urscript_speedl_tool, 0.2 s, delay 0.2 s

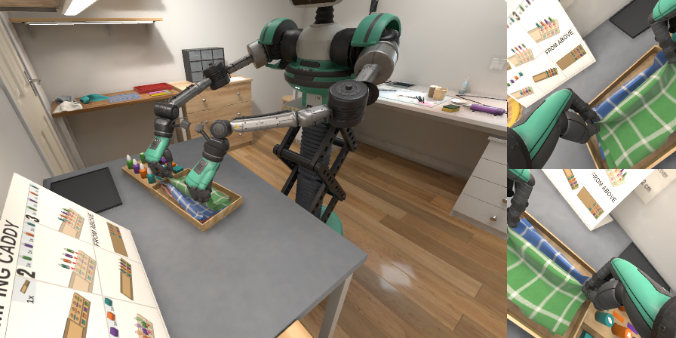R -314 448 706, 14 98 12, -54 18 -82, 0, tips 15 42 123, 25 45 124, 4 47 123, -10 43 56, -22 42 51. L -158 444 568, 9 98 15, 74 -17 65, 0, tips 15 -34 125, 23 -48 125, 6 -46 125, -11 -43 56, -22 -42 51. Base. Camera 512, -1 52 85, 100 2 0

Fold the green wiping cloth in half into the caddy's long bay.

speedl(in_tool([-0.002, 0.008, 0.003, 0.01, 0.00, 0.00]), a=5) # right
rq_move(255) # right
set_thumb([0.000, 0.000, 0.000]) # right
set_index([0.000, 0.000, 0.000]) # right
set_middle([0.000, 0.000, 0.000]) # right
set_ring([0.000, 0.000, 0.000]) # right
set_little([0.000, 0.000, 0.000]) # right
speedl(in_tool([-0.001, -0.007, 0.002, -0.02, 0.00, 0.00]), a=5) # left
rq_move(255) # left
set_thumb([0.000, 0.000, 0.000]) # left
set_index([0.000, 0.000, 0.000]) # left
set_middle([0.000, 0.000, 0.000]) # left
set_ring([0.000, 0.000, 0.000]) # left
set_little([0.000, 0.000, 0.000]) # left
set_base([0.000, 0.000, 0.00])
